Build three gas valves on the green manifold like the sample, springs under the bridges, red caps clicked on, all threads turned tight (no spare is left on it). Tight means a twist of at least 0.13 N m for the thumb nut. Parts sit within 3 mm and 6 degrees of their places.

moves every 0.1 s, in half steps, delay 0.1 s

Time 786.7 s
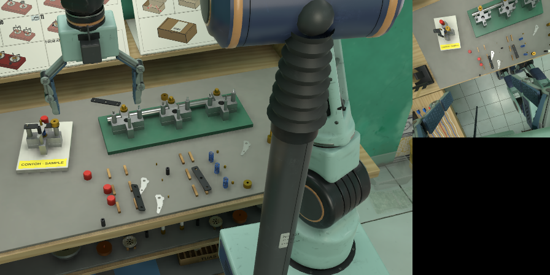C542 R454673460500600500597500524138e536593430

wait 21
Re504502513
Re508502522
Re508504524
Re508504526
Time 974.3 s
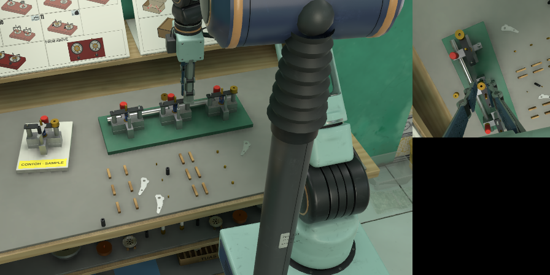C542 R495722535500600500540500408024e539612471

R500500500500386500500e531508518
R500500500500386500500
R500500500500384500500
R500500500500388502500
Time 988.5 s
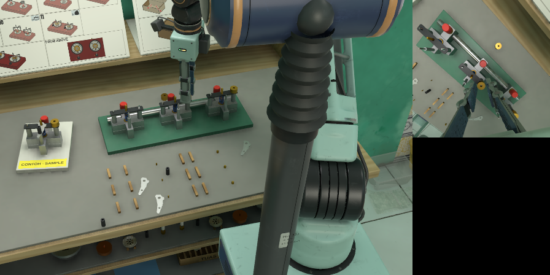C542 R495721535500600500500500600025e556619481

R500502500500386500500
R500500500500384500500
R500500500500384502500
R500500500500394502500e527526519
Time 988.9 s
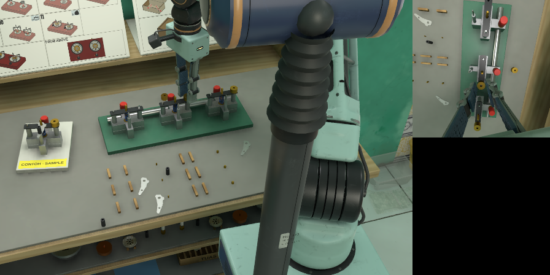C542 R495721535500600500424500565025e561624485

R500500500500434500500
R500500500500480500500
hold
R500500500500500500500
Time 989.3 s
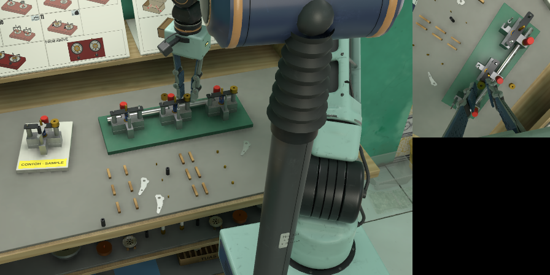C542 R495721535500600500408500540025e563626486

hold
R500500500500508500489
R500500500500550500500
R500500498500592500500
R500500498500610498500e476478484
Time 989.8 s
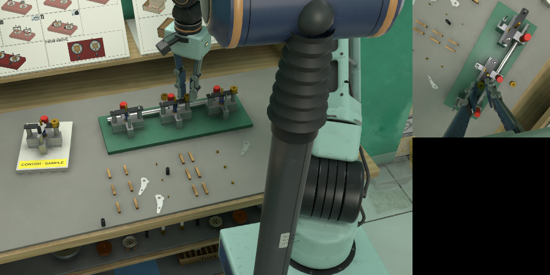C542 R495721536500600500422500562019e561623484

R500500500498612498500
R500500500500616500494
R500500500500614500500
R500500500500618500500
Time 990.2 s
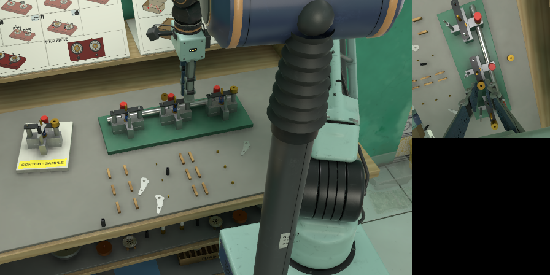C542 R495721535500600500495500600019e555619481

R500500500500618498500e472484483
R500500500498614498500
R500500500498614500500
R500500500500614500500
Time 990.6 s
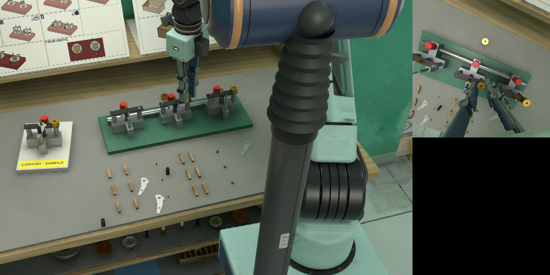C542 R495721535500600500574500567019e549615477

R500500500500614498500
R500500500500614498500
R500500500500616498500e476490486
R500500500500614498500
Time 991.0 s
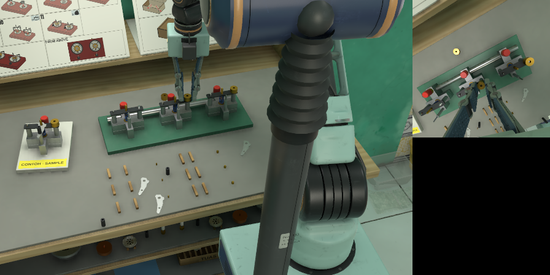C542 R495721535500600500599500486019e543613473

R500500500500612498500
R500500500500614498500
R500500500500614498500
R500500500500614500500
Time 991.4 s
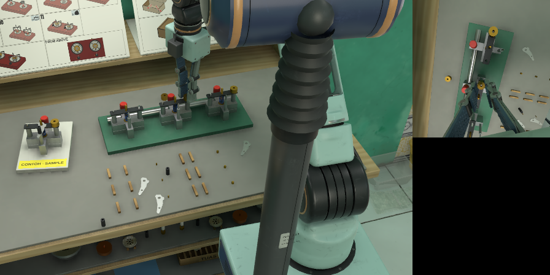C542 R495721535500600500553500415019e537611470

R500500500500614500500e479498490
R500500500498614498500
R500500500498616498500
R500500500500616500500
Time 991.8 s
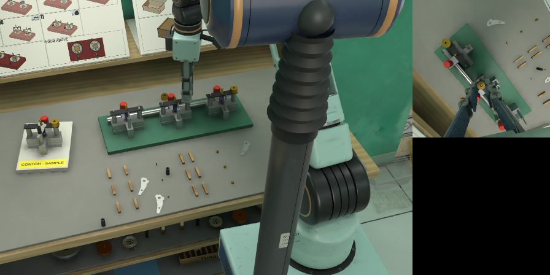C542 R495721536500600500469500405019e531611467

R500500500500606500500
R500500500500566498500
hold
R500498500500502500500
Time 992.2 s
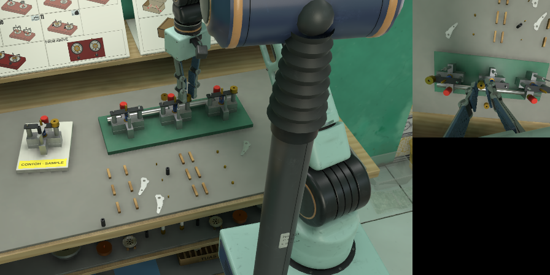C542 R495721536500600500420500440019e528611465

hold
R500498500500492500510
R500500500500450500506
R500500498500406500500
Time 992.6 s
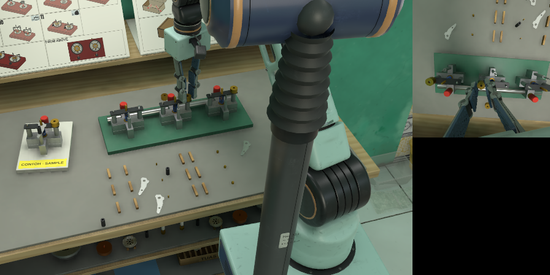C542 R495721536500600500424500434024e529611466

R502500500500388502500
R500500500500384502500
R500500500500384500500
R500500500500384500500
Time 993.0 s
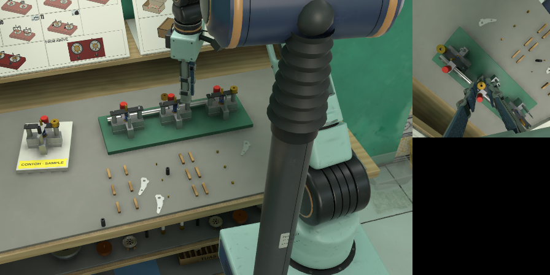C542 R495721535500600500498500400025e534611468

R500500500500382502500
R500500500500384502500
R500500500500386500500e530506517
R500500500500384500500
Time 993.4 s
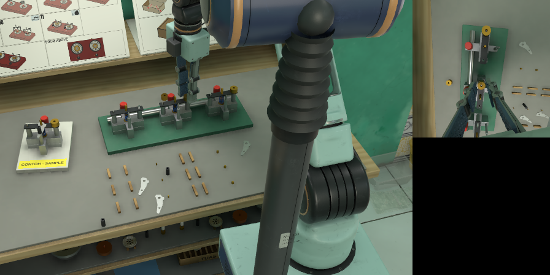C542 R495721535500600500576500435025e540612471

R500500500500382500500
R500500500500382500500
R500502500500384502500
R500500500500384502500
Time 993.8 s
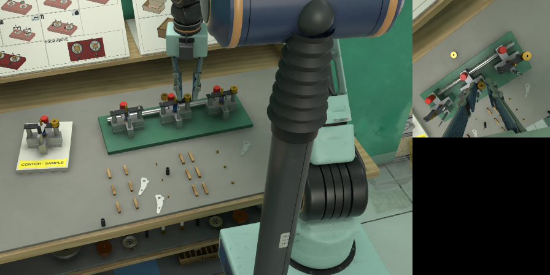C542 R495721535500600500598500519025e545613475

R500500498500382500500e533516520
R500500500500384500500
R502500502500386500500
R500500500500386500500
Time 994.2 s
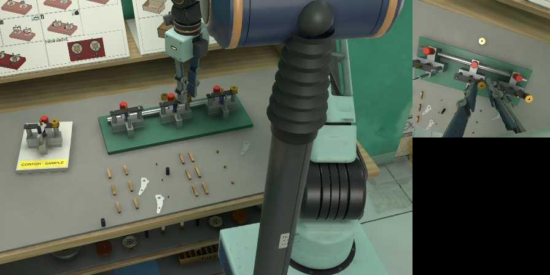C542 R495721536500600500548500588025e552617479

R498500500500384500500
R500502500500384500500
R500502500500384502500e533524522
R500500498500382502500
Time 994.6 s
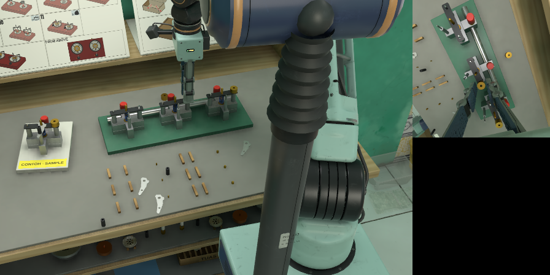C542 R495721536500600500473500596025e556620481

R502500500500384500500
R500500500500384500500
R500500500500386500500e525530519
R500500500500394500500
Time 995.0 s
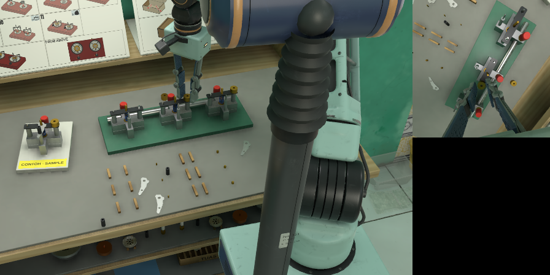C542 R495721535500600500404500528025e564627487

R500500500500434500500
hold
hold
hold
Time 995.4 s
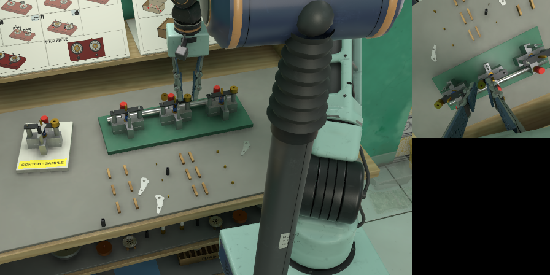C542 R495721535501600500401501488025e565629488

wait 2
R498502500
hold
R500502500
hold
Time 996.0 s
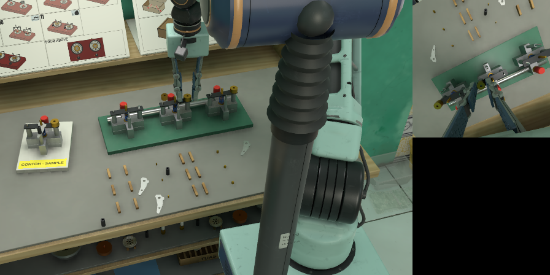C542 R495722535500600500401500489025e565629488

hold
R500500500500548500475
R500500500500598500500
R500500500500614500500e481474483
R500500500500616500500
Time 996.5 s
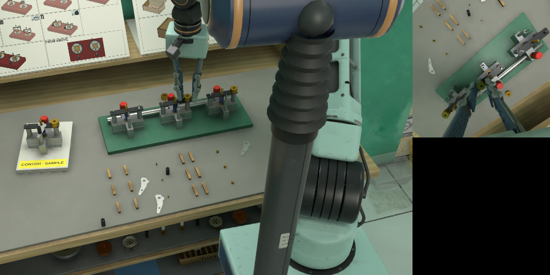C542 R495722535500600500406500535019e562625485

R500500500500618500500
R500500500500616498500
R500500500500616498500e474480483
R500500500500614498500
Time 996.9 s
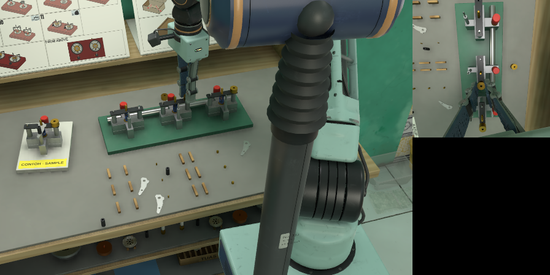C542 R495722535500600500458500591019e557620482

R500500500498616500500
R500500500498614500500
R500500500498616498500
R500498500498614498500e474486485
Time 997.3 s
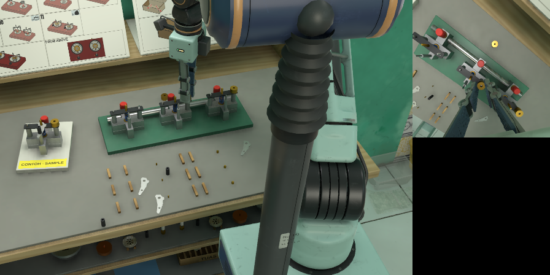C542 R495722535500600500553500585019e550616477

R500498498500616500500
R500498498500618500500
R500498498500616498500
R500498500498614498500
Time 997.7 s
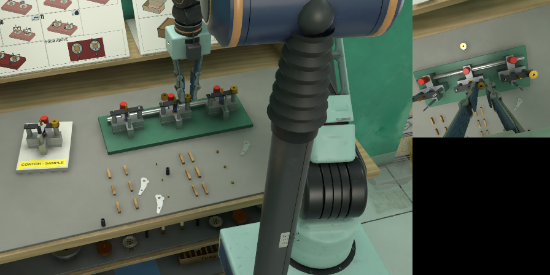C542 R495722535500600500599500512019e544613473

R500498500498616498500e476496488
R500498498500616498500
R500498498500618498500
R500498498500618498500
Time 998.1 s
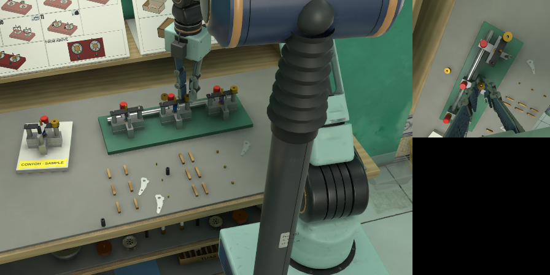C542 R495722536500600500580500440019e540612471

R500498498500616498500
R500498500500614498500
R500498500498614498500e477500490
R500498500500616500500
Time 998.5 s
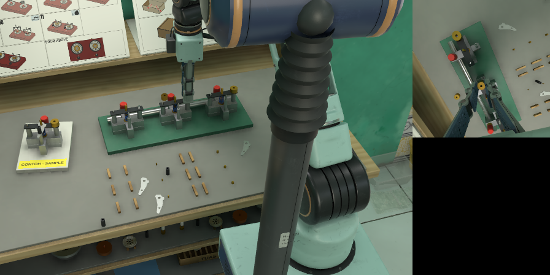C542 R495722535500600500494500400019e532611467

R500498500500620500500
R500498500500612498500
R500500500500568498500
R500500498500524500500
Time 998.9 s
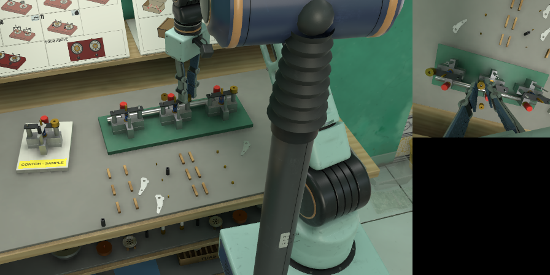C542 R495722536500600500423500437019e527611465

hold
hold
R500500498500518500500
R500500498500534500500e466504484
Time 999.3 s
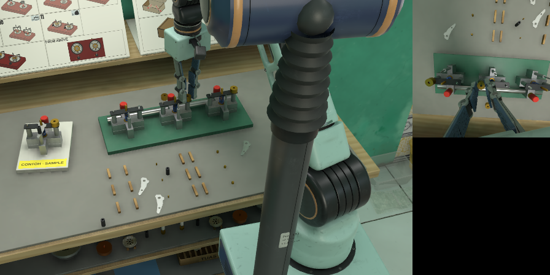C542 R495722536500600500419500442019e526611464

R500500500500528500500
hold
hold
R500500500500502500510
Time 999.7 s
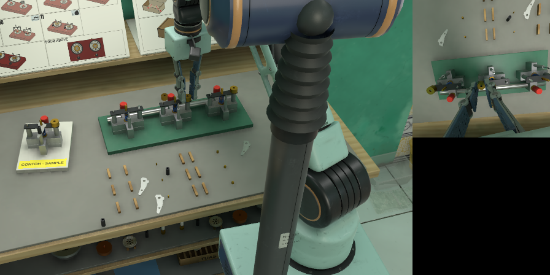C542 R495722535500600500411500454019e523611462

R500500500500502500506
hold
hold
R500496500
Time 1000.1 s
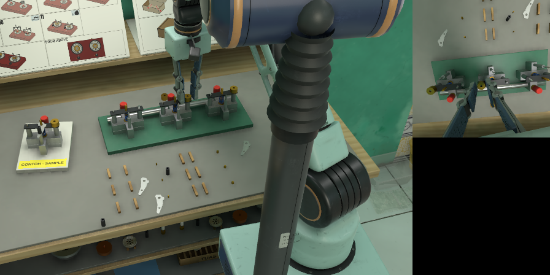C542 R495722535500600500411500455025e523611462

R500476500e490496488
R497454504500494500506e487494484
R487448516496472497500
R479460531495448495500
